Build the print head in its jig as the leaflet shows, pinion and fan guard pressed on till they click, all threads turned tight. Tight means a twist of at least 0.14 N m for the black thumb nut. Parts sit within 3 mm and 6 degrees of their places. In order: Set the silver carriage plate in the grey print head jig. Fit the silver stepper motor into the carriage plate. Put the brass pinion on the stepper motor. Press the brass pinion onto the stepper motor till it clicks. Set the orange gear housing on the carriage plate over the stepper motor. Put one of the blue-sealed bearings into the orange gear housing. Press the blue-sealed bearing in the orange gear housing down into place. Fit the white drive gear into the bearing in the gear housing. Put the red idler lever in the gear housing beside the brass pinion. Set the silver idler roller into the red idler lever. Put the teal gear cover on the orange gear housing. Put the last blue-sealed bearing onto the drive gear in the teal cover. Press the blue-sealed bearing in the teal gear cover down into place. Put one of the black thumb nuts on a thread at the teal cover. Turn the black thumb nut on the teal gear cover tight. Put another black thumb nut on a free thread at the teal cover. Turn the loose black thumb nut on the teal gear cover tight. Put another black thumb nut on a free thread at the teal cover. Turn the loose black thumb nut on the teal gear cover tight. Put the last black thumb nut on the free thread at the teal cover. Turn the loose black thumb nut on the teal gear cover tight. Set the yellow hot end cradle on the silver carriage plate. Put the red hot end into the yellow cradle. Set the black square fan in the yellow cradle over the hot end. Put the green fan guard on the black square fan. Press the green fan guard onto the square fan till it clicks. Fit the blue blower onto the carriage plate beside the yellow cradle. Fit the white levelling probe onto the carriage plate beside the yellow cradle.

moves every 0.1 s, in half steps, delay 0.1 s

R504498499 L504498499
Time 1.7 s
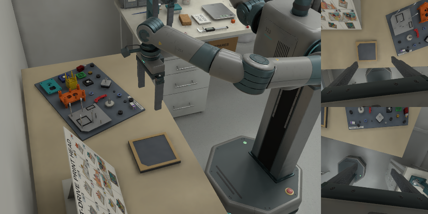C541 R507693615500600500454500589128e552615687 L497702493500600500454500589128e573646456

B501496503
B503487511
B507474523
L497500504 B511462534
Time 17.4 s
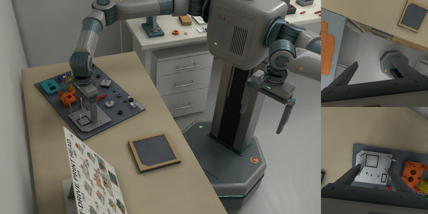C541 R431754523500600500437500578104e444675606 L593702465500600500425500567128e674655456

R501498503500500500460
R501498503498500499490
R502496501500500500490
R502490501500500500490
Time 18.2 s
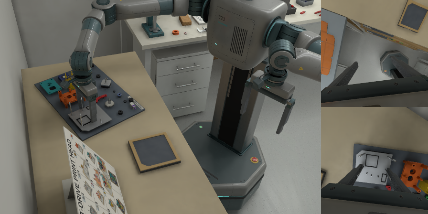C541 R432753522500600500437500578092e444674606 L592702465500600500425500567128e674655456

R606484436500514500500
R624492426501516498500
R630496423501516498500e535500413
R632498424500516500500e540498409
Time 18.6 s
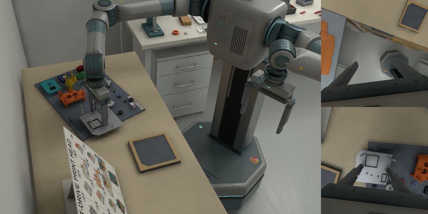C541 R448750512500600500443500582092e446673597 L593702465500600500425500567128e674655456

R633496422498518499500e546498404
R632496424498518499500e550498404
R632496424498518499500e558504402
R630496423498516499500e565502399
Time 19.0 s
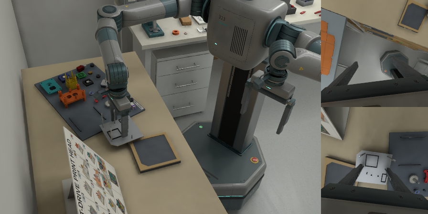C541 R470750499500600500452500588092e454673582 L593702465500600500425500567128e674655456

R629498425498516499500e569506404
R617502433498514499500
R600504445499514502500
R569504461
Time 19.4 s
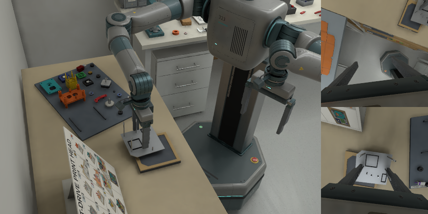C541 R492750486500600501461499592092e465673566 L593702465500600500425500567128e674655456

R543502477498506499500
R518500490498502499500
hold
hold
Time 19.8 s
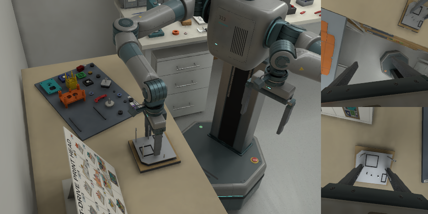C541 R501751480500600500465500594092e471674559 L593702465500600500425500567128e674655456

R501496503
hold
hold
hold
hold
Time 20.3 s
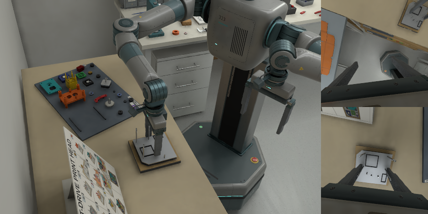C541 R502751480500600500465500594092e471674559 L593702465500600500425500567128e674655456

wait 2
R500498504
R500500504
R499506506502502501500
R499510506
R500514504
R501512503499500502500
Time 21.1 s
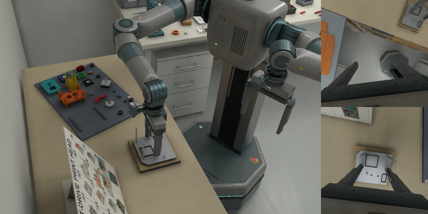C541 R501753480499600501465499594092e471675559 L593702465500600500425500567128e674655456

R501510503
R501506503
hold
hold
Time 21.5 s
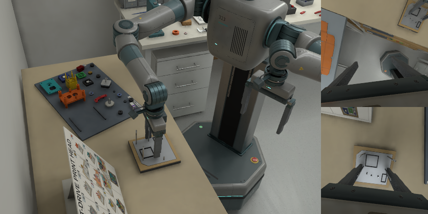C541 R501755480499600500465499594092e471676559 L593702465500600500425500567128e674655456

hold
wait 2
R500504504502500501510
R500504504502500501506
hold
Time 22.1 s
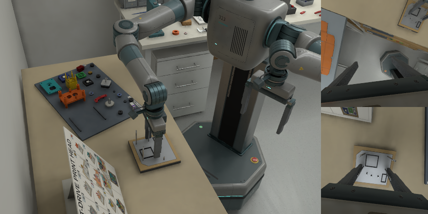C541 R501755480499600500465500594102e471676559 L593702465500600500425500567128e674655456

hold
R501492503499500502500
R501480503
R499454502
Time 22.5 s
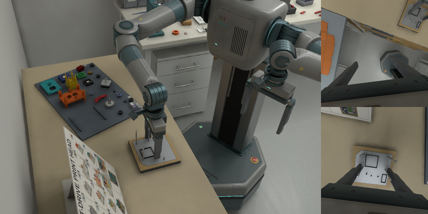C541 R501755480499600501465499594098e471676559 L593702465500600500425500567128e674655456

R499422502
R499402502
R501402503
R500424504
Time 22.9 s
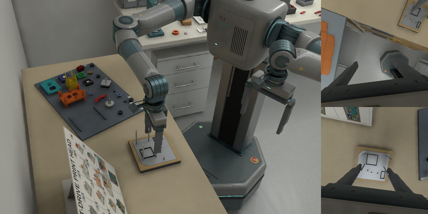C541 R501745480498600500465499594098e471670559 L593702465500600500425500567128e674655456

R499452506
R490478520500502500500
R478492543500506500500
R457496577500512500500
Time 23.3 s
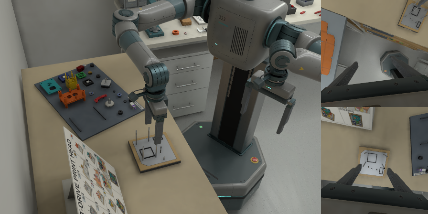C541 R501735481498600501465499594098e470664560 L593702465500600500425500567128e674655456

R438498612500516500500
R421498639501520498500
R415498652501522498500
R413498656501522498500
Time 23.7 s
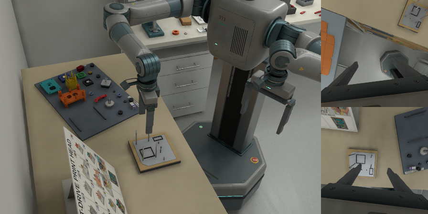C541 R492735497498600500473499596098e458664575 L593702465500600500425500567128e674655456

R415498657501522498500e430496654
R412498657501522498500
R412498657501522498500
R412500657501522498500
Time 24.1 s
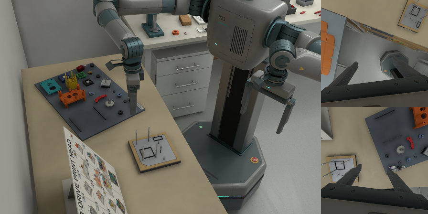C541 R477735522499600500486500599098e445663601 L593702465500600500425500567128e674655456

R412500657501522498500
R412508657503524499500
R412518657502524501500e498516666
R415534652502522501500e509520661
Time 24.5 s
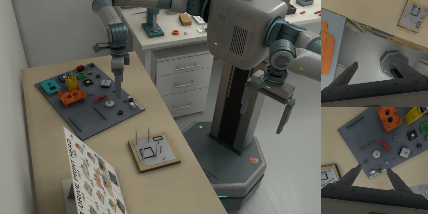C541 R462735549500600500499500600098e440665631 L593702466500600500425500567128e674655456

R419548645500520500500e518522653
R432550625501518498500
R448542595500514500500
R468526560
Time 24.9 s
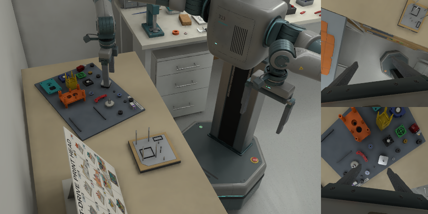C541 R448742573500600500511500599098e442669658 L593702466500600500425500567128e674655456

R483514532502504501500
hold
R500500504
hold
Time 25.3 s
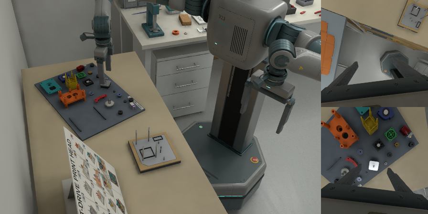C541 R443746581500600500515500599098e444671666 L592702466500600500425500567128e674655456

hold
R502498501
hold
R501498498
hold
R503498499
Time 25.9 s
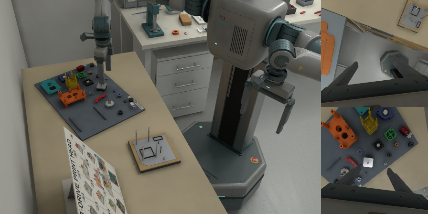C541 R443746581500600500515500599098e444671666 L592702466500600500425500567128e674655456

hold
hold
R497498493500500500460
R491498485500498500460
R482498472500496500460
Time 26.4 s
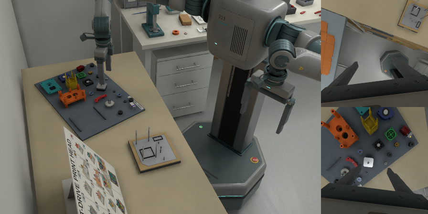C541 R443746581500600500515500599096e444671665 L592702466500600500425500567128e674655456

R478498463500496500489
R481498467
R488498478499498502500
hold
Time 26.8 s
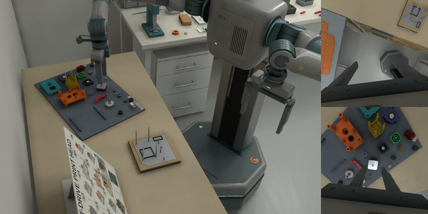C541 R440746575500600501513499599054e443671660 L592702466500600500425500567128e674655456

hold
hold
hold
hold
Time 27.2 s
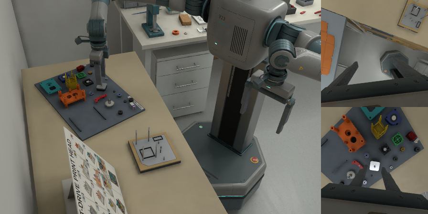C541 R439746574500600500513500599054e442671659 L592702466500600500425500567128e674655456

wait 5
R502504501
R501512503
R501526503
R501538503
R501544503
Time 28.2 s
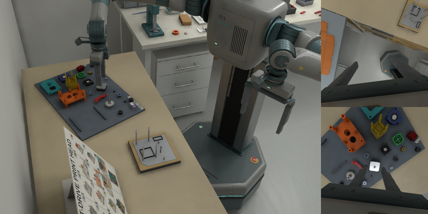C541 R439748574500600500513500599054e442672659 L592702466500600500425500567128e674655456

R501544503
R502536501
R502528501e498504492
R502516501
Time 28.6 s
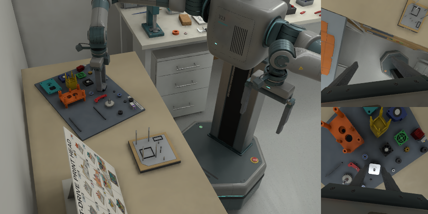C541 R439755574500600500513500599054e442675658 L592702466500600500425500567128e674655456

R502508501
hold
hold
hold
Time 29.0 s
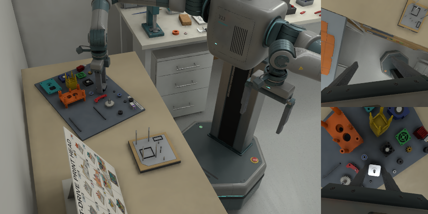C541 R439758574500600500513500599054e442674658 L592702466500600500425500567128e674655456

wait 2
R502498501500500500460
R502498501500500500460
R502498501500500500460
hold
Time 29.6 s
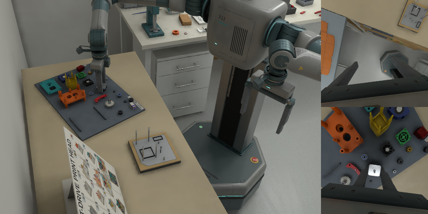C541 R439758574500600500513500599041e442674658 L592702466500600500425500567128e674655456

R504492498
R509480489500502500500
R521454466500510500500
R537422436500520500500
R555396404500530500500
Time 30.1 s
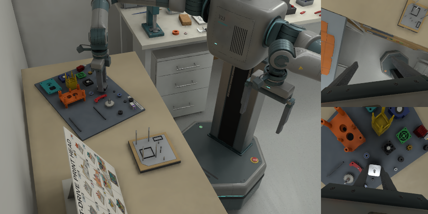C541 R441754571500600500516500599041e442674656 L592702466500600500425500567128e674655456

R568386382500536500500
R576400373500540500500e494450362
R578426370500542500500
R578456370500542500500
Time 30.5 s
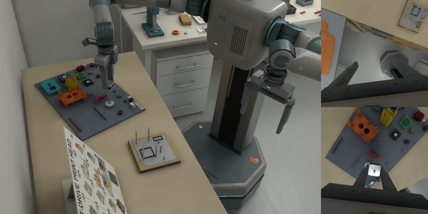C541 R452737551500600501536500593041e440667638 L592702465500600500425500567128e674655456

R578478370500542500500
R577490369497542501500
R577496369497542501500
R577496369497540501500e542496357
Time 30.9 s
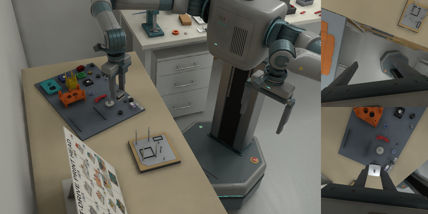C541 R465733529500600501558499581041e442663613 L592702465500600500425500567128e674655456

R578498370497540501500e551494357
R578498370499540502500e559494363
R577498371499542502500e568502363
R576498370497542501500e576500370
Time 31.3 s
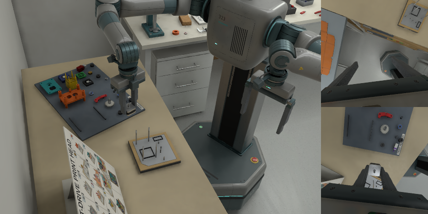C541 R478733506500600502576499565041e450662589 L593702465500600500425500567128e674655456

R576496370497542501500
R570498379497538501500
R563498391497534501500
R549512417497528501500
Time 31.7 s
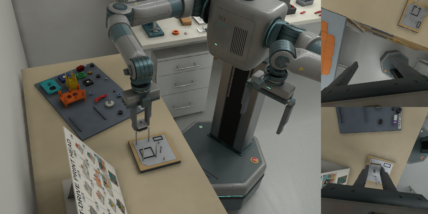C541 R491733484500600502589499545041e464662567 L593702465500600500425500567128e674655456

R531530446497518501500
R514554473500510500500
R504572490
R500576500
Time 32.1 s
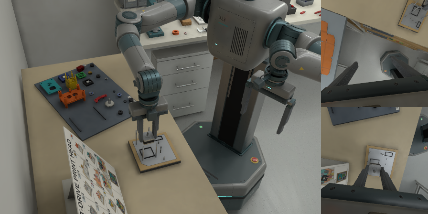C541 R496739475500600502594500535041e474665557 L593702465500600500425500567128e674655456

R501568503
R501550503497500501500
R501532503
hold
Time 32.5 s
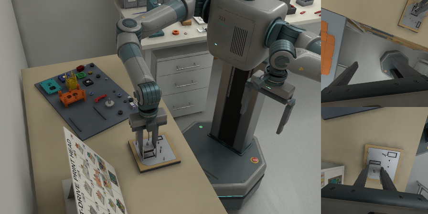C541 R497751474500600501594500535041e474672556 L593702465500600500425500567128e674655456

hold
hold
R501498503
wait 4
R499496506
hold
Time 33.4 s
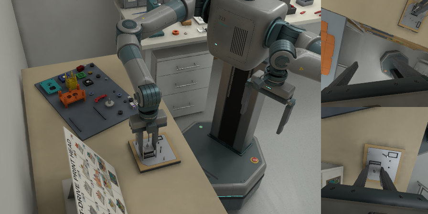C541 R497752474500600501594500535041e474673556 L593702465500600500425500567128e674655456

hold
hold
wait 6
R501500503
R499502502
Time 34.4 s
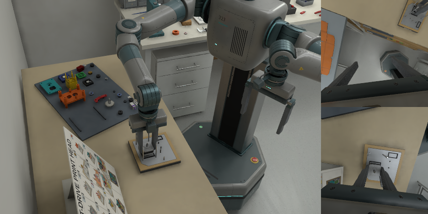C541 R496752475500600501594500535041e474673556 L593702465500600500425500567128e674655456

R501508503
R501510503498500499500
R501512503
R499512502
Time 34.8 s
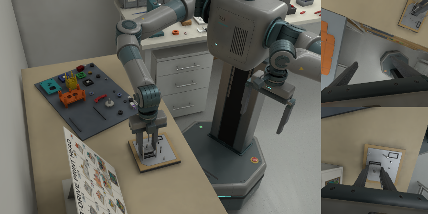C541 R496754475500600501594500535041e474674556 L593702465500600500425500567128e674655456

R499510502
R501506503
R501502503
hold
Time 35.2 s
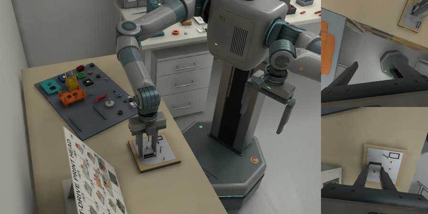C541 R496755475500600500594500535041e474676556 L593702465500600500425500567128e674655456

hold
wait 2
R501504503500500500510
R501504503500500500507
hold
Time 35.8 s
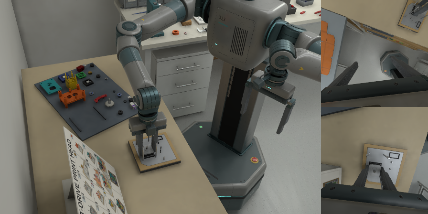C541 R496756475500600501594500535050e474676556 L593702465500600500425500567128e674655456

hold
R501490503
R501478503
R501454503
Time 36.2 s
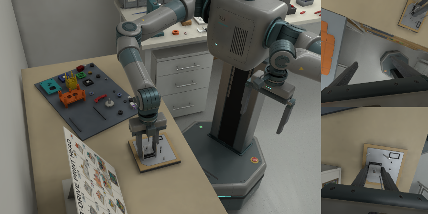C541 R496756475500600501594500535048e474676556 L593702465500600500425500567128e674655456

R501422503
R500402504
R500400504
R496420510
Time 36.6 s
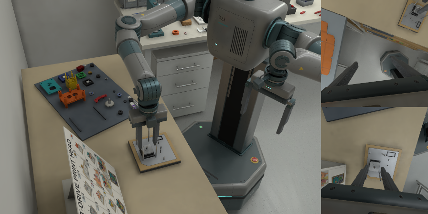C541 R496743475500600500594500535048e474670556 L593702465500600500425500567128e674655456

R492450516
R476476542500496500500
R457490577500492500500
R435496613500490500500
